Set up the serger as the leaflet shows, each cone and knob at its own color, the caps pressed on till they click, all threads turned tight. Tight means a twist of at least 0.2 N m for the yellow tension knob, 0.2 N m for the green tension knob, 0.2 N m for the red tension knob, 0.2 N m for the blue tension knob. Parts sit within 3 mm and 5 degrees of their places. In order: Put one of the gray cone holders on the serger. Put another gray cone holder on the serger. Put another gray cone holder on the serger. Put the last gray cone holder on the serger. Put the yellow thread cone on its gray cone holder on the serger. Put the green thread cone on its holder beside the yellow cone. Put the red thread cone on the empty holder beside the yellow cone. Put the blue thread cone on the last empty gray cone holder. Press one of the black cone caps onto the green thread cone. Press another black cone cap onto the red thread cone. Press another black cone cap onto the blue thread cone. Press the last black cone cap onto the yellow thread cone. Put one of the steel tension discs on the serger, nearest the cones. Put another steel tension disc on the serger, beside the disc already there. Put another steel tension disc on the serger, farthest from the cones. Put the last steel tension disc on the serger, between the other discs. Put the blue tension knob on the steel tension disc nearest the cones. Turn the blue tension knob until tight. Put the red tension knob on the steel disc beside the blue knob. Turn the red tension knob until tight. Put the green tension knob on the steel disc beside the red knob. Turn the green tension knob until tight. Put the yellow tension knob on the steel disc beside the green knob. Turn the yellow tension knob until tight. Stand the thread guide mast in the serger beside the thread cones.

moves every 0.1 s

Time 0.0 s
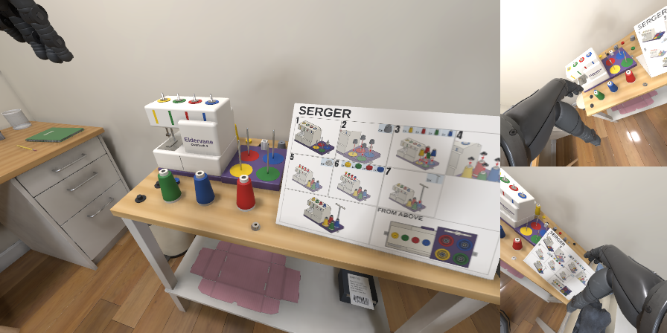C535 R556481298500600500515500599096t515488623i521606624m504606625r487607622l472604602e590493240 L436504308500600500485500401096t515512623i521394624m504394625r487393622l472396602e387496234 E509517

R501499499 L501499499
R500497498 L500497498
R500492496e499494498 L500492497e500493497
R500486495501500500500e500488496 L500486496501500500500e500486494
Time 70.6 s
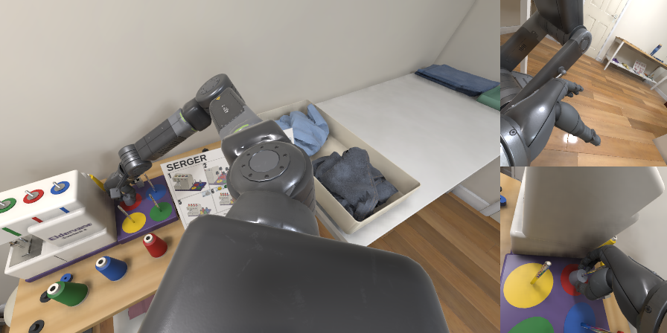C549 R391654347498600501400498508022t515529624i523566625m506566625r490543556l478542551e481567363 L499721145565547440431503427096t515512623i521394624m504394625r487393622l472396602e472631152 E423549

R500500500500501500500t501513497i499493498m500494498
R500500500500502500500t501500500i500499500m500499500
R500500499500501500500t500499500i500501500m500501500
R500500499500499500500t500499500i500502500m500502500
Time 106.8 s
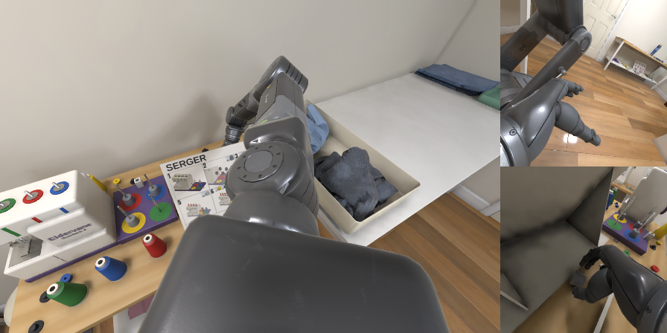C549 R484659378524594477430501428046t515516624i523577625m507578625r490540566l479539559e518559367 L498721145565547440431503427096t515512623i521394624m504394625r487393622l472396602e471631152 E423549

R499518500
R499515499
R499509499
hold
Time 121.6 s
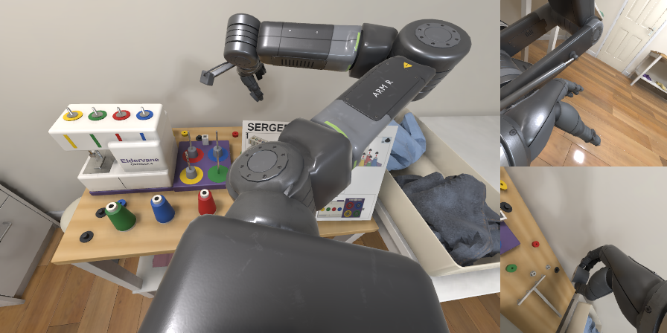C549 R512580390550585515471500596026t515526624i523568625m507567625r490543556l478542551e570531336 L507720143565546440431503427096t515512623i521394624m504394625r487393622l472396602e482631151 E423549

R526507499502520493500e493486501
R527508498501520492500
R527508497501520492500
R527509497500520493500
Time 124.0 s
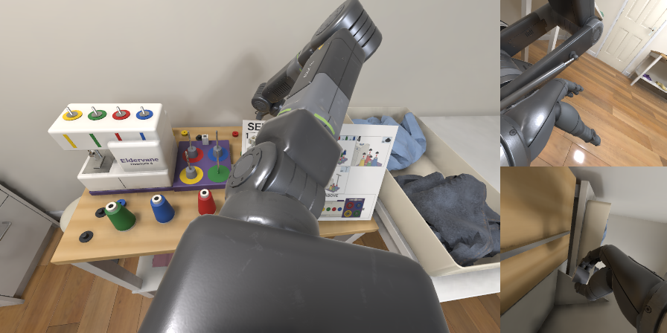C549 R561619379545554429585500553026t515526624i523568625m507567625r490543556l478542551e545530355 L507720143565547440431503427096t515512623i521394624m504394625r487393622l472396602e482631150 E423549

R503528499498508499500
R500514499
hold
hold
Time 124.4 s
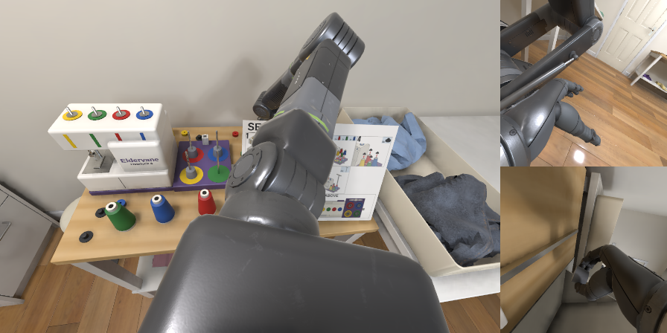C549 R562625379542553426587500549026t515526624i523568625m507566625r490543556l478542551e541536359 L507720143565547440431503427096t515512623i521394624m504394625r487393622l472396602e482631150 E423549

hold
hold
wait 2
R499506499
R499513499
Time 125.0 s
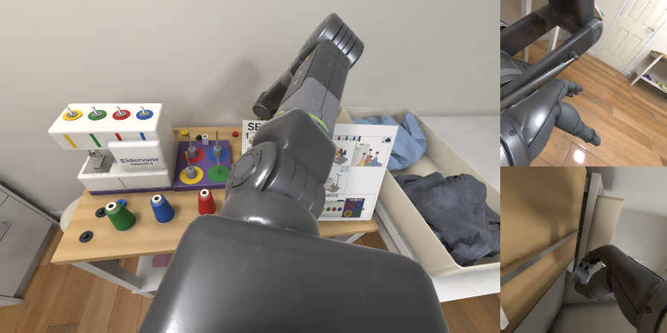C549 R562626379542553426587500550026t515526624i523568625m507566625r490543556l478542551e541537359 L507720143565547440431503427096t515512623i521394624m504394625r487393622l472396602e482631150 E423549

R499519500
R499519500t504523493i498485495
R500518500
R499517499
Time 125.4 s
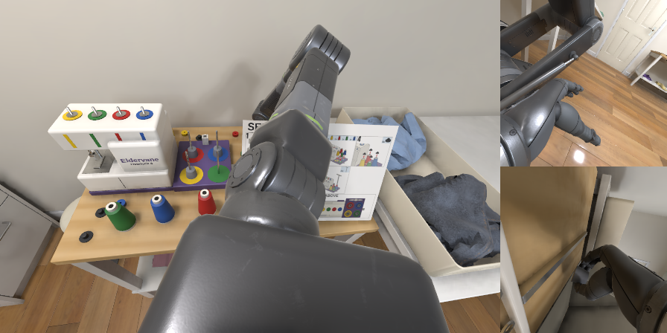C549 R562634379542553426587500549026t515526624i523568625m507566625r490543556l478542551e538542361 L507720143565547440431503427096t515512623i521394624m504394625r487393622l472396602e482631150 E423549

R499513499
R499508499
hold
hold
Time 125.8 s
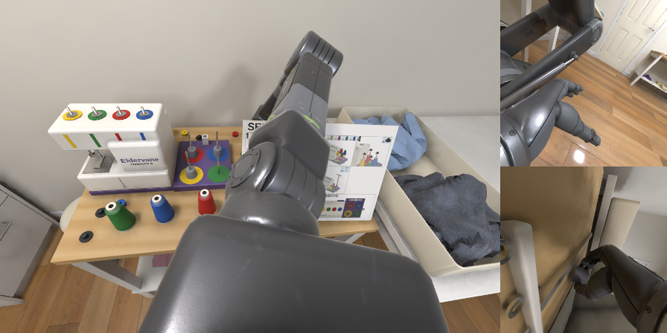C549 R562638379542553426587500550026t516526624i523568625m507566625r490543556l478542551e536545362 L507720143565547440431503427096t515512623i521394624m504394625r487393622l472396602e482631150 E423549

R499499500
hold
hold
Rt501512497i500493498m500496499
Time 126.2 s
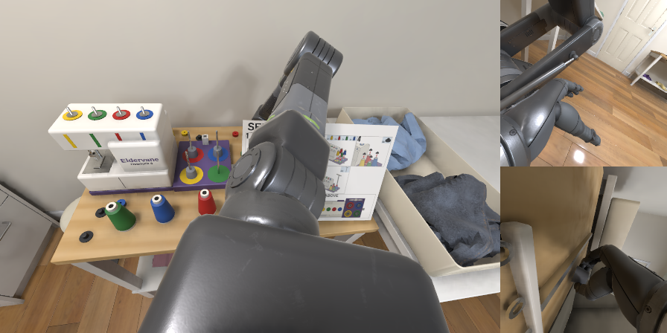C549 R562638379542553426587500550026t516526624i523568625m507566625r490543556l478542551e536545362 L507720143565547440431503427096t515512623i521394624m504394625r487393622l472396602e482631150 E423549

Rt500501500i500499500m500499500
Rt500499500i500501500m500501500
Rt500499500i500502500m500502500
Rt500499500i500502500m500502500
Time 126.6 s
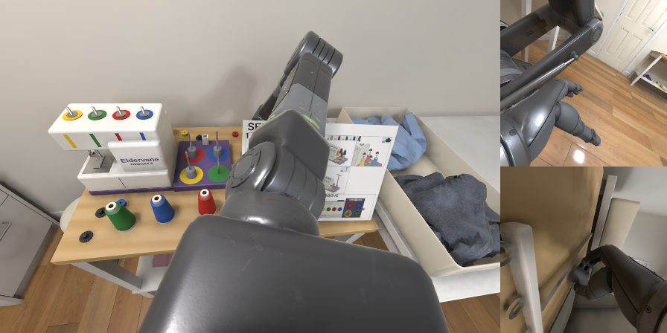C549 R562638379542553426587500550030t515524624i523570625m507568625r490543556l478542551e536545362 L507720143565547440431503427096t515512623i521394624m504394625r487393622l472396602e482631150 E423549

Rt500498500i500503500m500503500
Rt500492500i500508500m500509500r500499504l500499503
Rt500490500i500510500m500511500
Ri501506500m500509500r500498507l501498506
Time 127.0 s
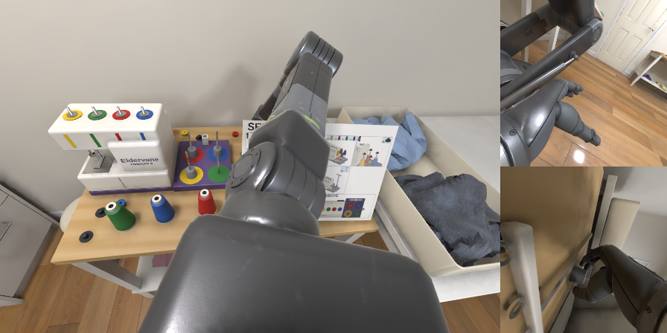C549 R562638379542553426587500550048t515516625i523579625m507578625r490542559l478541554e536545362 L507720143565547440431503427096t515512623i521394624m504394625r487393622l472396602e482631150 E423549

Ri501503500l501499503
Rr500501503l500500503
Rr500500502l500500502
Rr500500502
hold
Rr500500501l501500501
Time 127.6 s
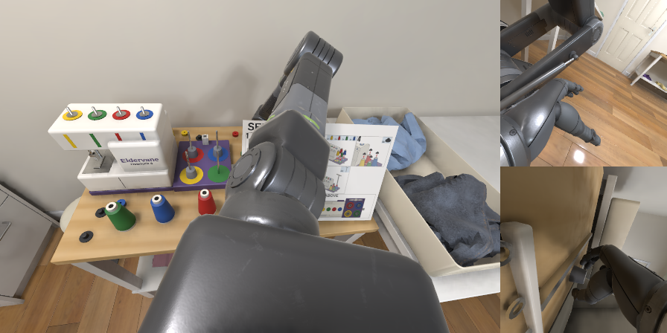C549 R562638379542553426587500550052t515513624i524580625m507580625r490540566l479540559e536545362 L507720143565547440431503427096t515512623i521394624m504394625r487393622l472396602e482631150 E423549

Rr500499501
hold
R499497499
R499489499
R499480499
R499474499
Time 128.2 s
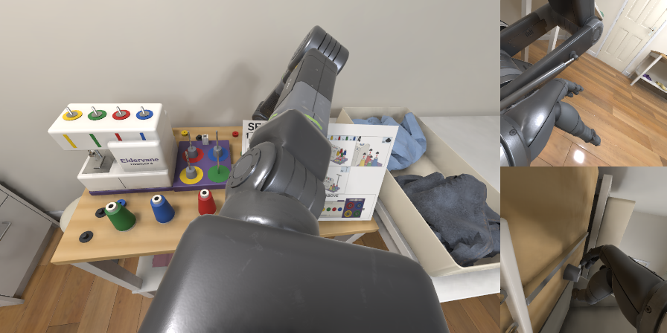C549 R562633379542553426587500550052t515513624i524580625m507580625r490540566l479540559e537542361 L507720143565547440431503427096t515512623i521394624m504394625r487393622l472396602e482631150 E423549

R499474499e514485492
R499474499
R499476500
R498483500
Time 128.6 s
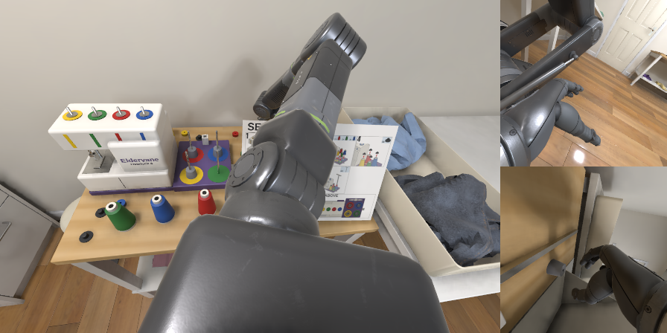C549 R562624379542553426587500550052t515513624i524580625m507580625r490540566l479540559e542536358 L507720143565547440431503427096t515512623i521394624m504394625r487393622l472396602e482631150 E423549

R498492499500500499500
hold
hold
hold
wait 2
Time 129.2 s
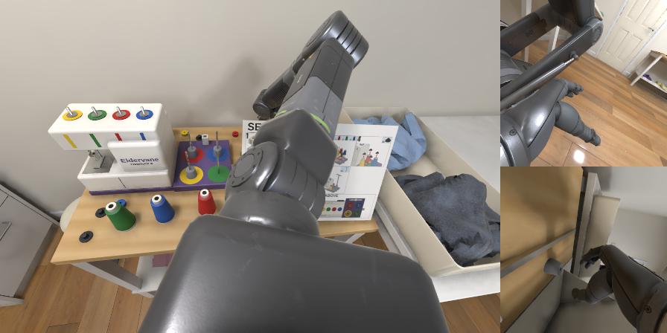C549 R562623379542553426587500550052t515513624i524580625m507580625r490540566l479540559e543535358 L507720143565547440431503427096t515512623i521394624m504394625r487393622l472396602e482631150 E423549

R500494499502502501500t500501500m500499500
R500489499505505503500t500512499i499494500m499495499r500500499
R501483499510508505500t500502500i500498500m500498500r500500501
R500481499512510506500t500509499i500495500m500495499r500501500
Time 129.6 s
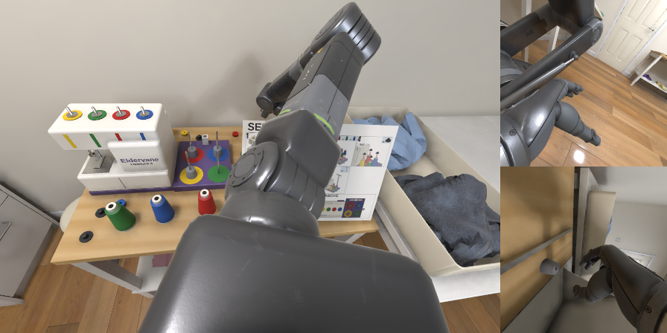C549 R562619379534561429590500543043t515519624i524577625m506577625r490540566l479540559e546532355 L507720143565547440431503427096t515512623i521394624m504394625r487393622l472396602e482631150 E423549

R500480499514512506500t500498500i500499500m500499500r500500501
R500480499514512505500
R500481498514512505500m500501501l500499501
R500483499515512505500
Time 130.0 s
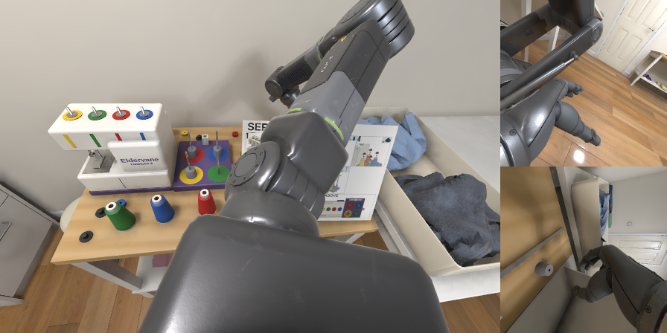C549 R562613379518576438596500528043t515518624i523576625m506576625r490540567l479539560e552524349 L507720143565547440431503427096t515512623i521394624m504394625r487393622l472396602e482631150 E423549

R500485499515512504500
R499488499515512503500
R498496499515512502500e514495486
R499505499515512502500
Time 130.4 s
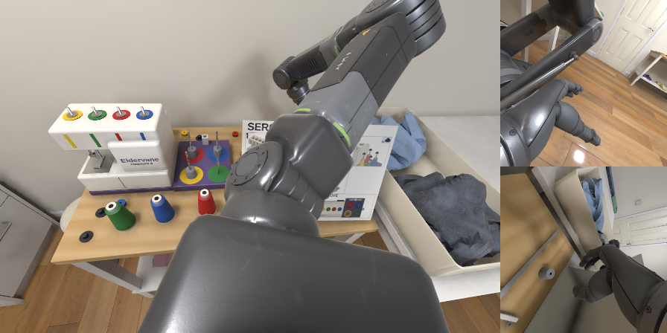C549 R561610380506588453599499512043t515518624i523576625m506576625r490540567l478539560e558519342 L507720143565547440431503427096t515512623i521394624m504394625r487393622l472396602e482631150 E423549

R499511499515512501500
R499512498515512501500
R499512497515512500500
R500512497516512500500
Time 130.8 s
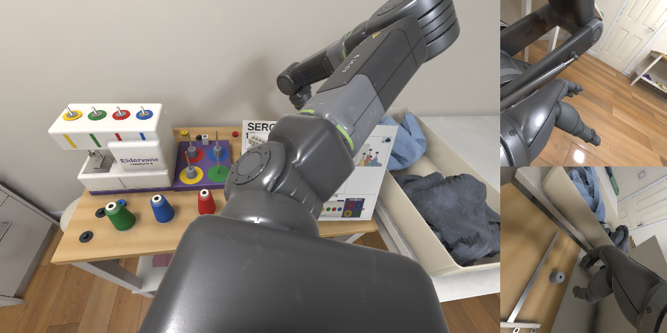C549 R561616380499596472600500495043t515518624i523576625m506576625r490540567l478539560e561520339 L507720143565547440431503427096t515512623i521394624m504394625r487393622l472396602e482631150 E423549

R499513497516511499500
R499514497515511498500
R499516497515512497500
R498518498514512497500
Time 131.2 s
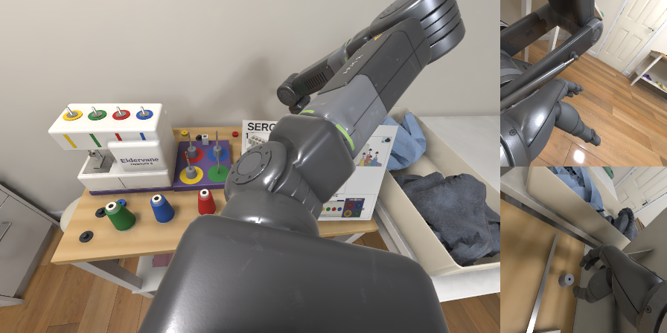C549 R561623380499600493598500479043t515518624i523576625m506576625r490540567l478539560e562520339 L507720143565547440431503427096t515512623i521394624m504394625r487393622l472396602e482631150 E423549

R498518498511508498500
R499515499506504499500
R499509499
hold
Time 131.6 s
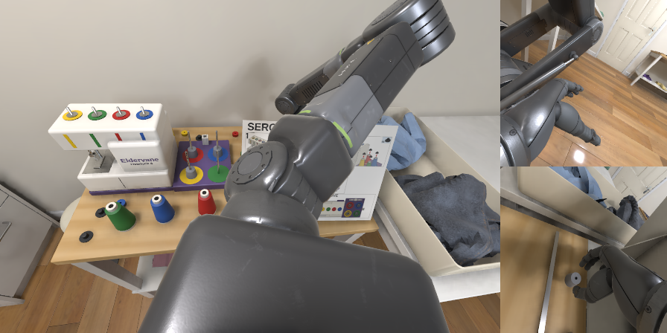C549 R561628380500600500596500474043t515518624i523576625m506576625r490540567l478539560e561522341 L507720143565547440431503427096t515512623i521394624m504394625r487393622l472396602e482631150 E423549

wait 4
R499499499
hold
hold
R499510499
R499520498500501499500e498514509
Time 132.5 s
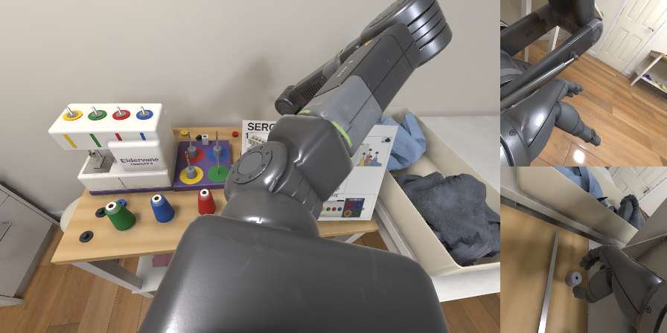C549 R561631380500600500596500474043t515518624i523576625m506576625r490540567l478539560e561523341 L507720143565547440431503427096t515512623i521394624m504394625r487393622l472396602e482631151 E423549

R499521498
R499513499
R500505500
R499501499
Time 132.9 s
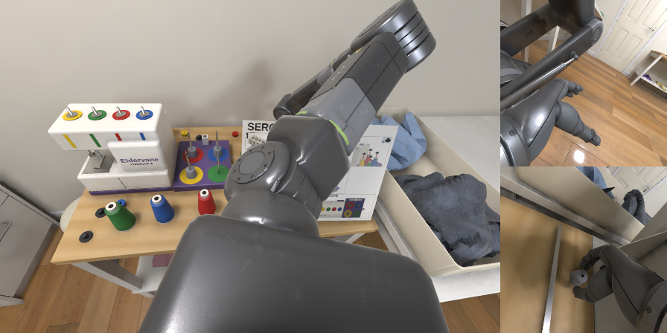C549 R561636380501600500596499473043t515518624i523576625m506576625r490540567l478539560e560527344 L507720143565547440431503427096t515512623i521394624m504394625r487393622l472396602e482631150 E423549

hold
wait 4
Rt500505500i500495500m500494500
Rt500511500i500489500m500489500
Rt500511500i500489500m500488500
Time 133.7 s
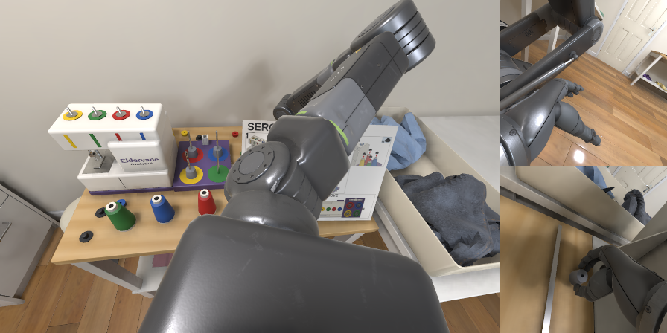C549 R561636380501600500596499473029t515525624i523568625m506568626r490540567l478539560e560527344 L507720143565547440431503427096t515512623i521394624m504394625r487393622l472396602e482631150 E423549

Rt500510500m500494500
Rt500499500i501500500m500499499
Rt501510497i499496498m500495497r500500498l501501499
Rt502520493i499490497m499490495r500500497l501500497
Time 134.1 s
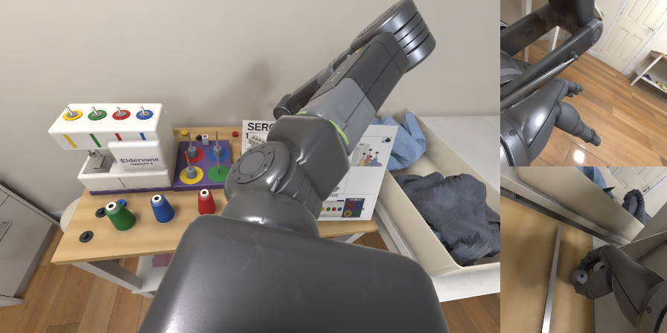C549 R561636380501600500596499473024t515527624i524566625m506566625r490540566l479539559e560527344 L507720143565547440431503427096t515512623i521394624m504394625r487393622l472396602e482631150 E423549

Rt503528490i498487496m499487495r500500497l501500497
R498493500500499500500t502526491r500500497l501500497
R496483500500498500500i498486496m500486495r500500497l501500497
R487472502500494500500r500500497
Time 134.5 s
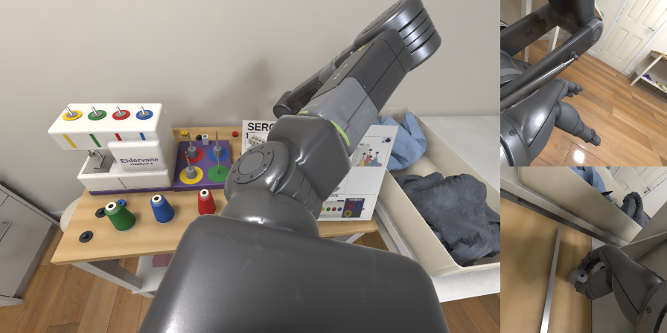C549 R560632380500600500597500475022t516528624i524565625m506565625r490540562l479539555e560526343 L507720143565547440431503427096t515512623i521394624m504394625r487393622l472396602e482631150 E423549

R473463504500488500500r500500497l500500498
R460460506500483500500
R454461506500480500500t502526491r500501497l500501498
R453464505500479500500e498490495
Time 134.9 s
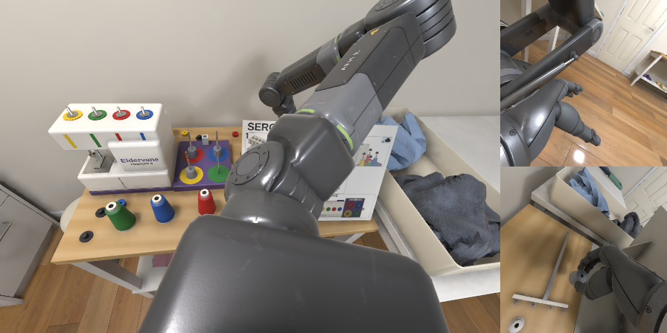C549 R546617382500600500600500498022t516528624i524565625m506565625r490540559l479540553e560519340 L507720143565547440431503427096t515512623i521394624m504394625r487393622l472396602e482631150 E423549

R454467504500479500500
R456470502500479500500r500501498l500501499
R457471501500479500500
R458472500500479500500
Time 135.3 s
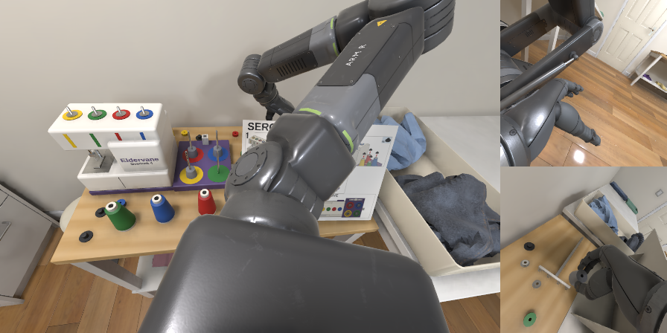C549 R529605383501600500597499526022t516528624i524565625m506565625r490541557l479541552e558516340 L507720143565547440431503427096t515512623i521394624m504394625r487393622l472396602e483631150 E423549

R460474499500479500500r499502499l500501499
R461475499500479500500
R461475498500479501500
R461475496500478501500e499501501
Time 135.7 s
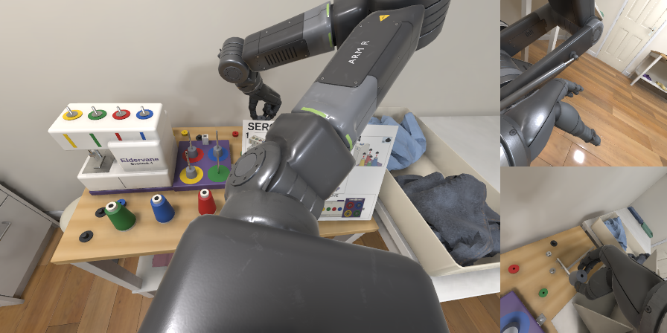C549 R514596383500600500585500553022t516528624i524565625m506565625r490543556l478542551e556514340 L507720143565547440431503427096t515512623i521394624m504394625r487393622l472396602e483631150 E423549

R463475495500478500500e499502502
R463476494500479500500
R464476493500479500500
R464476492500479500500
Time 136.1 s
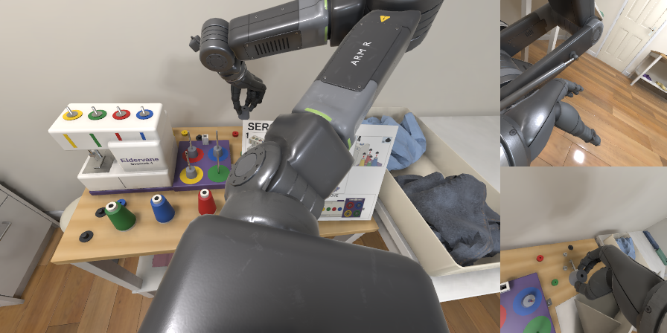C549 R500587381501600500566499575022t516528624i524565625m506565625r490543556l478542551e555515342 L507720143565547440431503427096t515512623i521394624m504394625r487393622l472396602e483631150 E423549

R464476490500479500500
R464476489500479500500
R465476488500479501500
R465476487500479501500
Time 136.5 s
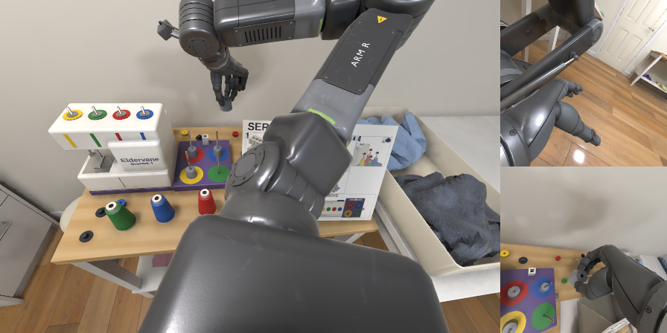C549 R486577377500600500542499591022t516528624i524565625m506565625r490543556l478542551e553515344 L507720143565547440431503427096t515512623i521394624m504394625r487393622l472396602e483631150 E423549

R465476486500479500500
R465476484500478500500
R465475483500479500500
R465475482500479500500
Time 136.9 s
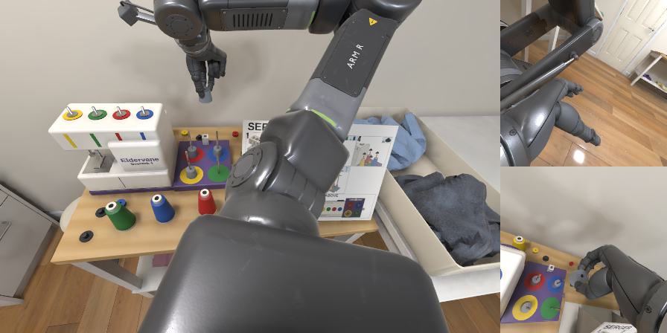C549 R473568371501600501514499599022t516528624i524565625m506565625r490543556l478542551e549517348 L507720143565547440431503427096t515512623i521394624m504394625r487393622l472396602e483631150 E423549

R464474481500479500500
R463474479499479500500
R463473477499479501500
R461472474500478501500
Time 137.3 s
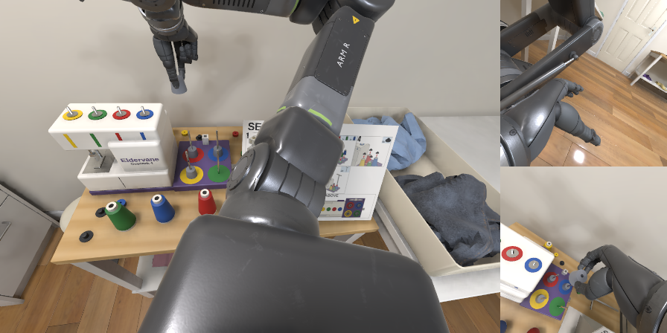C549 R459558363501600500486500599022t516528624i524565625m506565625r490543556l478542551e541517352 L507720143565547440431503427096t515512623i521394624m504394625r487393622l472396602e483631150 E423549

R460471472500478501500
R459469470500479500500
R458468468500480500500
R463471470500483500500
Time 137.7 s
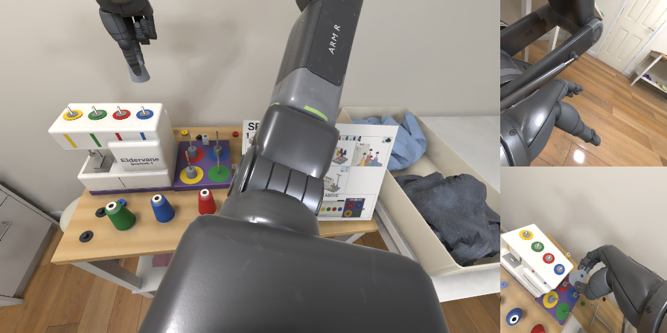C549 R444546351501600501459499591022t516528624i524565625m506565625r490543556l478542551e531508351 L507720143565547440431503427096t515512623i521394624m504394625r487393622l472396602e483631150 E423549

R472478476499488501500
R483487485499493501500
R492494493
hold
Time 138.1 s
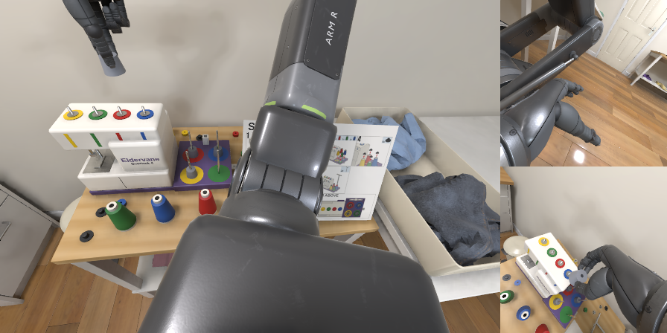C549 R438542346500600500451500587022t516528624i524565625m506565625r490543556l478542551e526502348 L507720143565547440431503427096t515512623i521394624m504394625r487393622l472396602e483631150 E423549

hold
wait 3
R499500501
hold
hold
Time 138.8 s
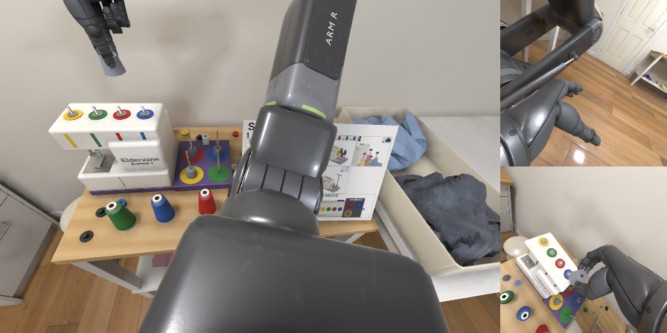C549 R438542346500600500451500587022t516528624i524565625m506565625r490543556l478542551e526502348 L507720143565547440431503427096t515512623i521394624m504394625r487393622l472396602e483631150 E423549

hold
L499499500
R499494500e502492497 L498495500e501495500
R500485499e504481494 L498488500e502488501
R500476499e505473493 L498479500500500501500e505480499
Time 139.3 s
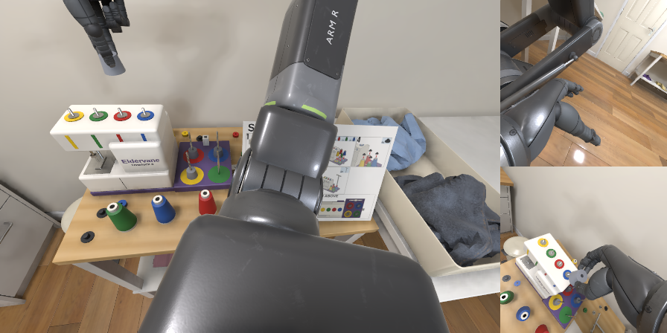C549 R438541346500600500451500587022t516528624i524565625m506565625r490543556l478542551e526501347 L506720143565547440431503428096t515512623i521394624m504394625r487393622l472396602e483631150 E423549

R500472499t501526490i497486495m500488495e504469493 L499472500e509475496
R499474500e503470495 L500472499e506475498
R498476500e502471496 L500475500e502477502
R497477500e501472497 L500476500e501478504
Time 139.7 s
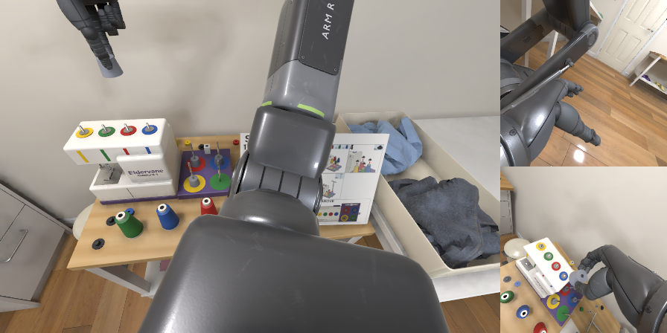C549 R434540347500600500451500587022t515528624i523565625m507565625r490543556l478542551e522499346 L502719144565547440431502427096t515512623i521394624m504394625r487393622l472396602e481631150 E423549

R497477500e501472497 L500476500e500477505
R498479499e501472497 L501477500500500499500e498477507
R498484499e501475499 L500483500e491480514
R498491500e500484499 L500490500e493488511
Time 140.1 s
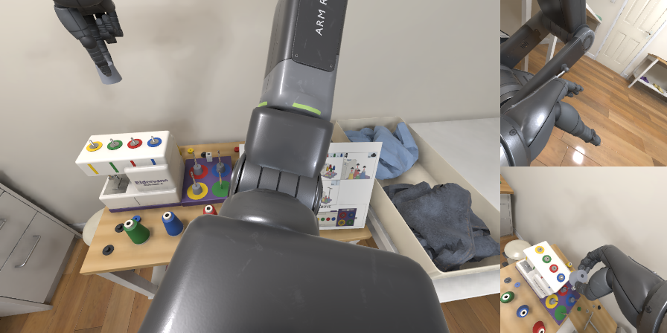C549 R431542348500600500451500587022t515528624i523565625m507565625r490543556l478542551e519498345 L499721145565547440431503427096t515512623i521394624m504394625r487393622l472396602e477632154 E423549

Le497495506
hold
hold
R499498499
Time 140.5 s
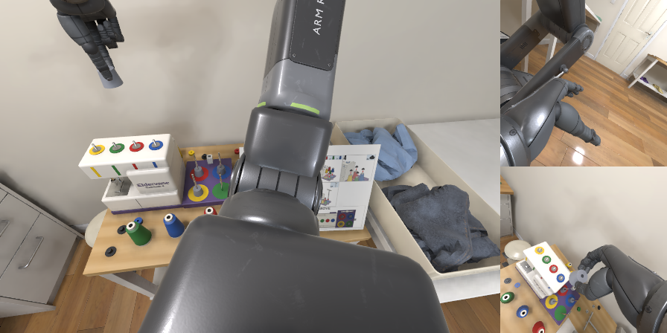C549 R430543348500600500451500587022t515528624i523565625m507565625r490543556l478542551e519498345 L499721145565547440431503427096t515512623i521394624m504394625r487393622l472396602e476632156 E423549

hold
B500500498
B498502491
B496505479
